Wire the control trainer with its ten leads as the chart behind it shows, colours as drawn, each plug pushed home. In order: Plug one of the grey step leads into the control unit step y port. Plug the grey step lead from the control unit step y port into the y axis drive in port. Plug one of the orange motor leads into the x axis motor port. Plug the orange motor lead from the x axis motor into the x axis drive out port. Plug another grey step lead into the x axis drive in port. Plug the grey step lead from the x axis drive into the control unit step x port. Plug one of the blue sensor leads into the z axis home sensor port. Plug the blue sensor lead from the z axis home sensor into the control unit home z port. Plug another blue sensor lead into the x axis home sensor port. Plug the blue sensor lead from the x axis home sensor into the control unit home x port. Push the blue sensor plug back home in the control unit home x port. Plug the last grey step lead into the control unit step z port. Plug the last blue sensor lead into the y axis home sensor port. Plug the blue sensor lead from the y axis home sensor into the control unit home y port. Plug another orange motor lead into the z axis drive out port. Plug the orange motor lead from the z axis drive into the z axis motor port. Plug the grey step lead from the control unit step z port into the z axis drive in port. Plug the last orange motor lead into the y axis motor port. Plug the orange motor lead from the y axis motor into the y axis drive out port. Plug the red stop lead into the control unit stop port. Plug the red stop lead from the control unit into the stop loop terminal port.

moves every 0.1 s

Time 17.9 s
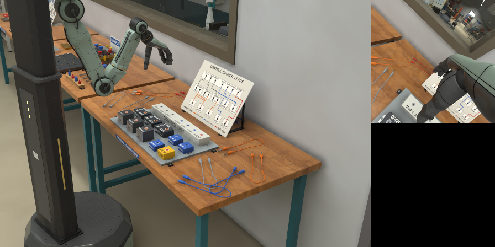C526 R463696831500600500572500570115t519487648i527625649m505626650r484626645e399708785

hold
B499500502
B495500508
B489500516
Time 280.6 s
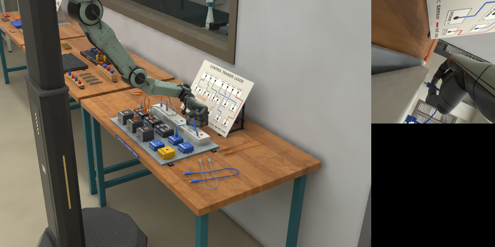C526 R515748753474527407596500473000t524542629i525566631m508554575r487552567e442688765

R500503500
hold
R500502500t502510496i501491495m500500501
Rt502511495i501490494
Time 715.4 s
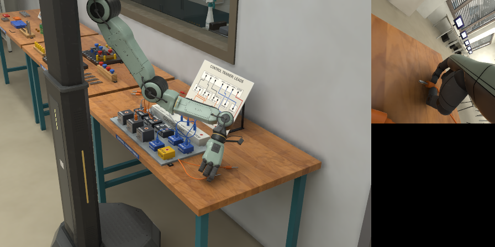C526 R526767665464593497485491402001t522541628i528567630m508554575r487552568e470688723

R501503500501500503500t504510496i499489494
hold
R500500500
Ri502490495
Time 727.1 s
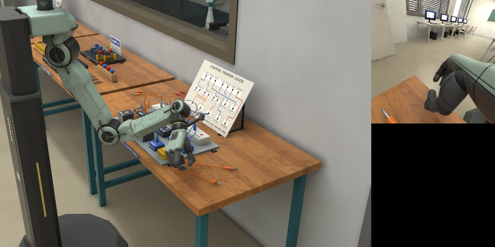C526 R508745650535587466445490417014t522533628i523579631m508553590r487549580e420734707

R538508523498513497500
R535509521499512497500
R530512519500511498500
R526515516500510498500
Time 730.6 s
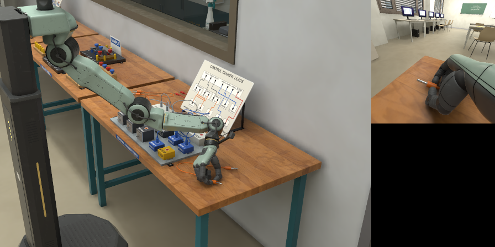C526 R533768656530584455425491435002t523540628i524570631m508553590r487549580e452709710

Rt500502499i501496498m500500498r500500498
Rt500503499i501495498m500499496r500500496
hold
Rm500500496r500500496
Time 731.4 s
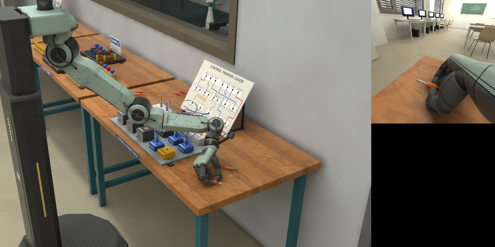C526 R533768656529584455425491435001t523540628i525568631m508552581r487549572e452709710

R499500500t501511496i502490495m500501497r500501497
R499497500m500501497
R499494500t501509496m500501497r500501498
R500491500t500506498i500494497r500501498
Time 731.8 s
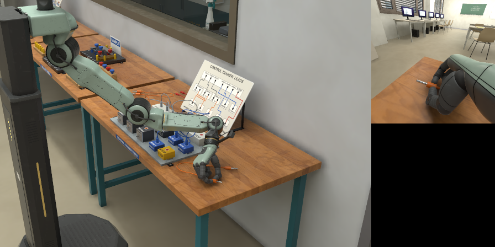C526 R532767656529585455425491435001t523541628i525568631m508553577r487550569e452709710

R500490500t500505499i500495498m500501498r500501498
R500489500r500501499
R500490500t501505498
R500492500
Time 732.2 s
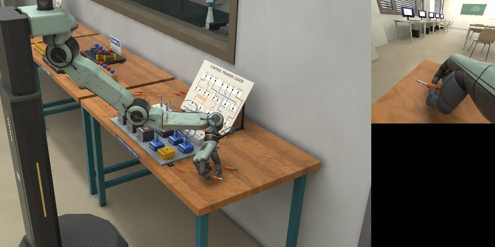C526 R533763656529585455425491434002t522540629i524568631m508554575r487551568e451710710

R500494500
hold
R500499500
hold
hold
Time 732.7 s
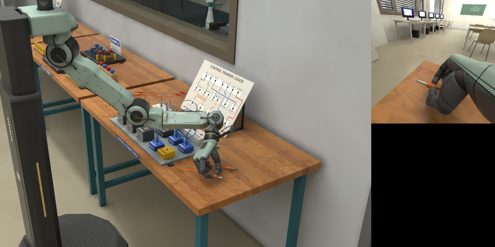C526 R533761656529585455425491435002t522540629i524568631m508554575r487552568e451710710

R500497500500500498500t501506497i501494497
R499494500500500496500t501508496i501493496
R499489501500500493500
R499484501499500490500
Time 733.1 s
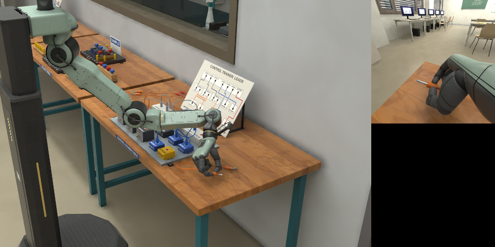C526 R533757656536582455424497435001t522541628i524568631m508554575r487552568e448714710

R498478503499499488500t501507497
R497473505500497486500t502509496i502491495
R496470507501495487500t502511495i502489494
R495469508502492488500t502513494i503487493
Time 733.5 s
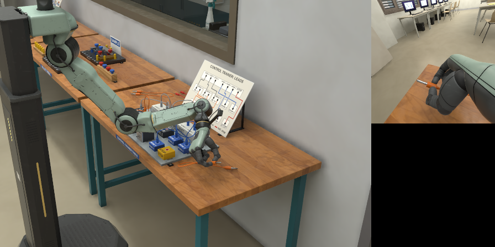C526 R532745659554574459430513430001t523541628i525568631m508554575r487552568e439722711

R494469510502489491500t502515493i503486492
R493470512503486494500t502516492i502485491
R493472514503484496500
R493475514502483498500
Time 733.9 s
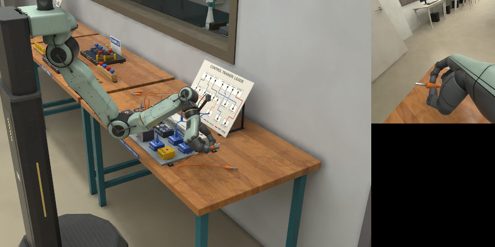C526 R529732665567570476448522417000t521541628i531566630m508554575r487552568e430729711

R492479514500483499500i497487492
R492481514500482500500
R493483515499482501500t505516491
R493485515498482502500
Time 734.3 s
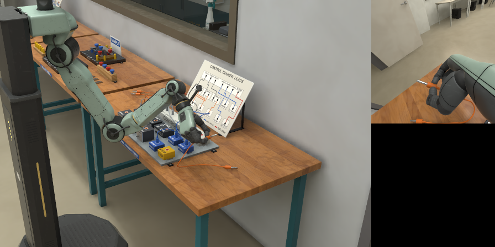C526 R526724672571570492469521407001t522541628i525567630m508554575r487552568e424732711

R493486515497482502500t504516492i503487493
R493487514496483502500t503512494i502491495r500500499
R493488514496483502500t502508497i499494497
R493489514496483503500
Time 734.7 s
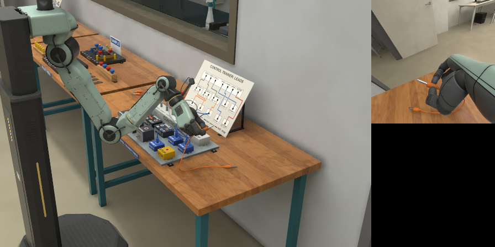C526 R523718680568573509497514401001t523541628i525568631m508554575r487552567e420734711

R493490514495483503500
R494490514494483502500
R494491514494483502500
R493492514494483502500
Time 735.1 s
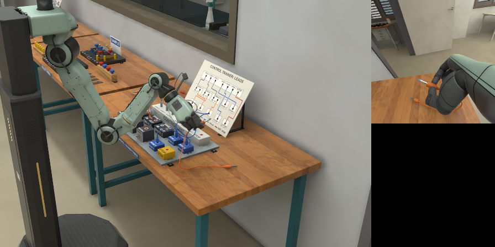C526 R519714686561577518523505403001t523541629i524568631m508554575r487552567e418735711

R493492514493483502500
R493493514493484502500
R494493514493484502500
R494493514492484501500
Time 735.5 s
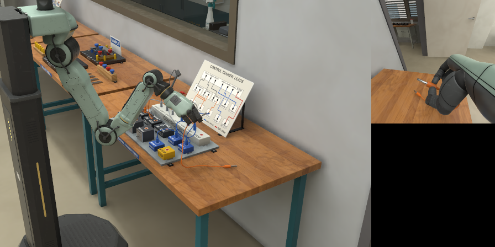C526 R516711693554581523546495411001t523541629i524568631m508554575r487552567e416736710

R494494514492484501500
R494495514491484501500
R494495514491484501500
R494495514491484501500
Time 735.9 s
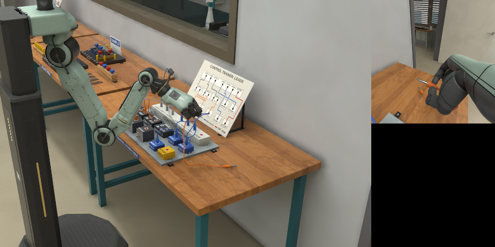C526 R513709699547585524566484427001t523541629i524568631m508554575r487552567e414737710

R494495514491485500500r500500501
R494495514491485500500
R494496514491485500500
R494496514491485500500t501508496
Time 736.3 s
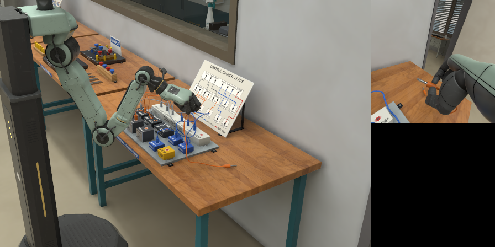C526 R510707705542589521581475447001t523541629i524568631m508554575r487552568e413738710

R494497514491485499500
R494497514490485499500
R494497513490485499500
R494497514490485499500
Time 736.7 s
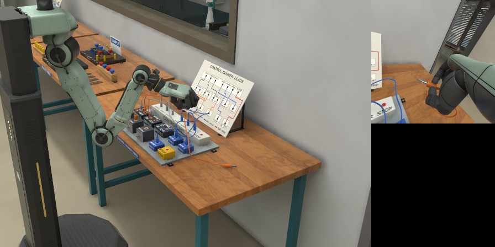C526 R507706711539591516590467471001t523541628i524568631m508554575r487552568e412738711

R494498514490485499500
R494498514490485498500
R494498513490485498500
R494498513490486498500
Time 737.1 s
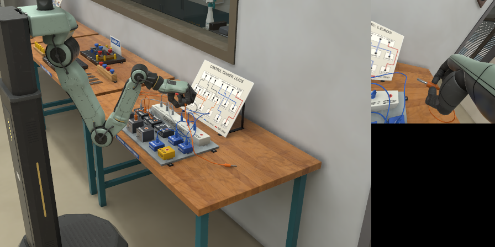C526 R504705717539592509592461498001t523541628i524568631m508554575r487552568e411738711

R494498514490486497500
R494498514490486497500
R494499513490486497500
R494499513490485497500
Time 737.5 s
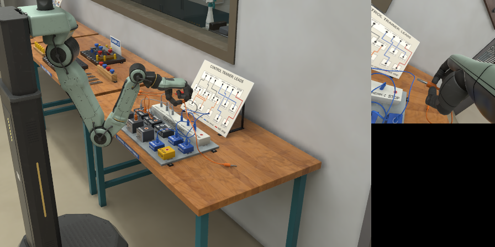C526 R502704722542591503588459524001t523541628i524568631m508554575r487552568e410739712

R494499514490485496500
R494500514490486496500
R494500514491486496500
R494500514491486496500
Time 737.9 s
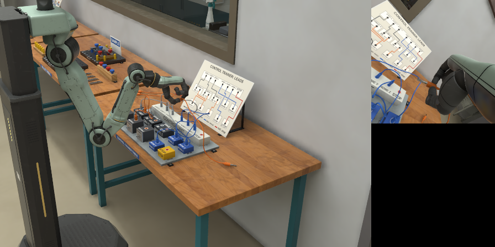C526 R499704728548588499577459549001t523541628i524568631m508554575r487552568e408739712

R494501514490486495500t501509496i501492496
R494501514490485495500t501508497i501493497
R493501513491485495500t501509496i501492496
R493501513491486495500t501510495i502491495
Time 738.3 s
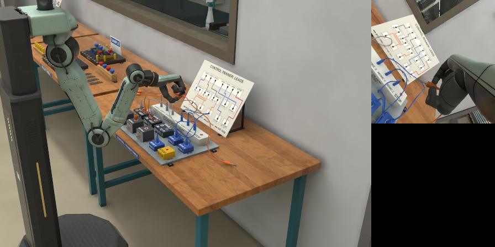C526 R497704734555583497560462570001t523541628i524568631m508554575r487552568e407740713

R494501513491486494500t501512494i502489494
R494502514491486494500t502511495i502490495
R493503514491486494500t502512494i502489494
R493503514492486494500t502510495i502490495
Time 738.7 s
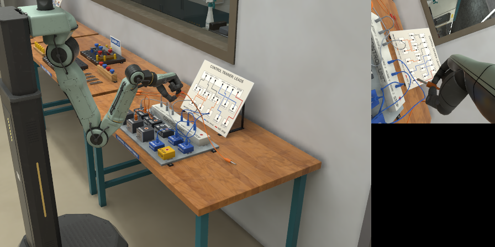C526 R494705741564577499540468586001t523541628i524568631m508554575r487552568e404741714

R494503513492485493500t501512494i502489494
R494503513492485493500t502513493i503488493
R493504513492486493500t502515493i503486492
R493504514493486493500t502516492i502485491
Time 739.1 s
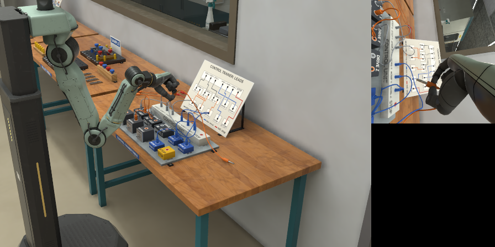C526 R492706747572570504517477596001t523541628i527568631m508554575r487552568e402741714

R493505514493485492500i501485491
R493505513493485492500
R493506513494486492500t504516491
R493507514494486492500t504514493i501487494
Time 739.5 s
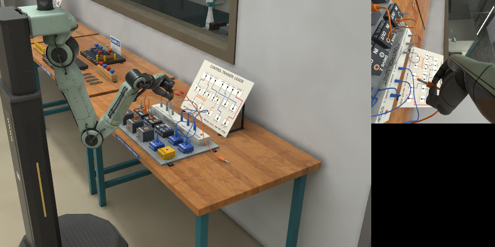C526 R489708753578561514493486599000t523541628i525567630m508554575r487552568e398742714

R494508514494485492500t504516492i503486493
R494510513495485491500t503516492i503486492
R494513512496485492500
R493515511496486493500i498485490
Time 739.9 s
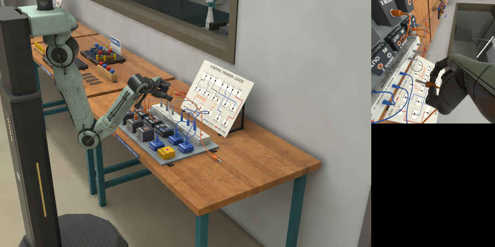C526 R486713759581552528470496595000t523541628i531567631m508554575r487552568e394743715

R494520510497488495500
R496526509498490497500t503513493i498488493
R498530506499492499500t502509496i500492497r500501499
R498533504t501507497i500494498
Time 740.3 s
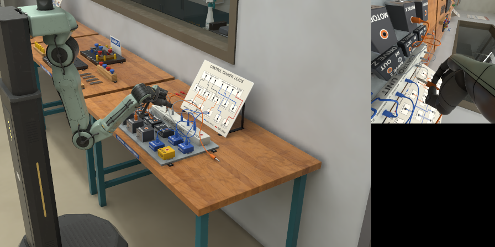C526 R484725763578549538457500590001t524541628i525568632m508554575r487552567e388744715

R499530502500498501500i500494497
R499525501t501508496i501492495
R499518500t502509496i502491495r500499500
R500511500t501507497i501493496
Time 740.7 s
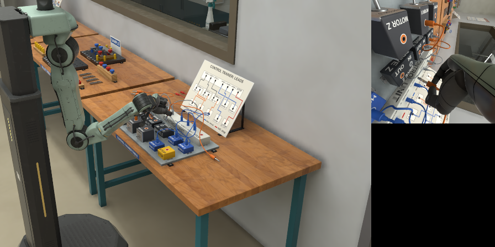C526 R484735764578550539455500590001t524541628i524568632m508554575r487552567e382745715

R500505500
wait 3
R500500500
hold
hold
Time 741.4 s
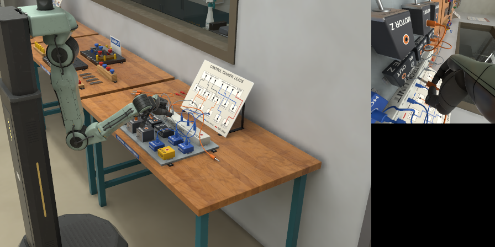C526 R484736764578550539456500590001t524541628i524568632m508554575r487552567e381745715

R500503499500500498500
R499507499501500496500
R498511499501500493500
R499513498501500491500
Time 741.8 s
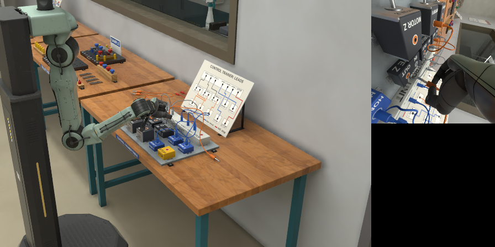C526 R484739763581543539456502590001t524541628i524568632m508554575r487552567e376745715

R499514498502500491500
R499513499502500492500
R499510499501500495500
R499505499500501497500
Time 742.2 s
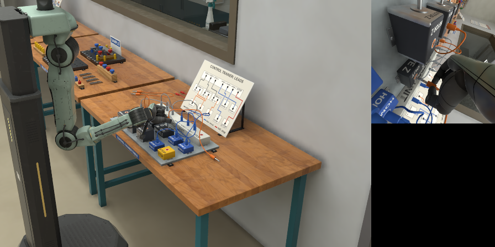C526 R484743763585534540456505590001t524541628i524568632m508554575r487552567e369745715

R500502500
hold
hold
hold
R499500500t500507497i502492495
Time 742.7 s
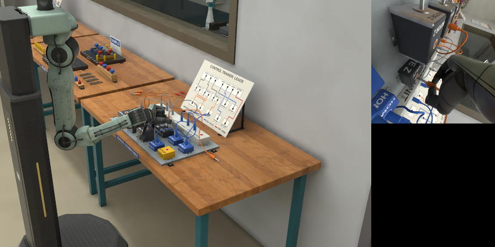C526 R484744763585534539457505590001t524541628i524568632m508554575r487552567e368745715

hold
R499501500499500500500
R499502500
R500503500
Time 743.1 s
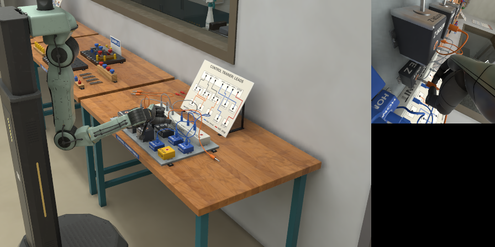C526 R483744763585534539457506590001t524541628i525568631m508554575r487552567e368745715

R500504500
R500504500
R500504500
R500504500t500508497i501490495
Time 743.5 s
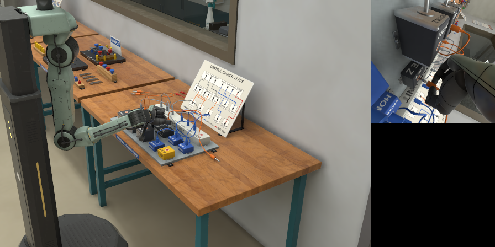C526 R483746763585534539457506590001t524541628i525568631m508554575r487552567e367745715

R500504500t501510496i502489494r500500501
Rt500511495i502488493
Rt501513494i503486492
Rt501514493i503485491
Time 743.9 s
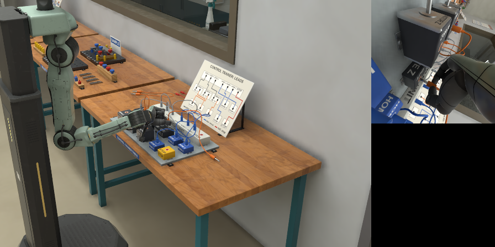C526 R483746763585534539457506590000t524542628i526568631m508554575r487552568e367745715

Rt501515493i503484491
Ri501484490
hold
R499501499
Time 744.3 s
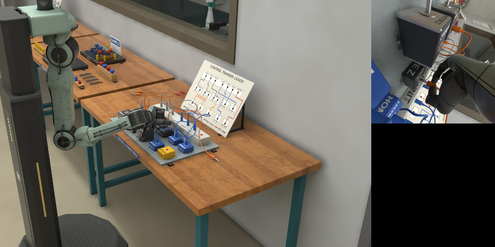C526 R483746763585534539457505590000t524542628i527568631m508554575r487552568e367745715

R498502499
R498502498
R498503497
R498505497
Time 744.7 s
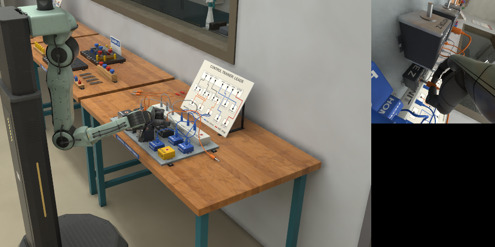C526 R482747762586534539457505590000t524542628i527569631m508554575r487552568e366745715

R498507498
R499507499
R500506499
hold
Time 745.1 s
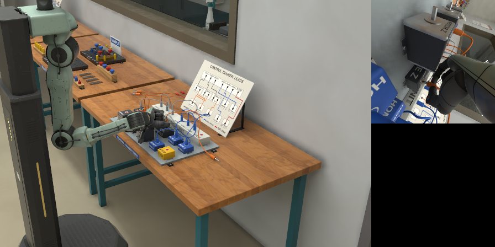C526 R482748762586534539457505590000t523542628i527569631m508554575r487552568e365745715

hold
hold
R500502499t501507496i500491495
R500501500t501500500i500499500
Rt500499500i500501500
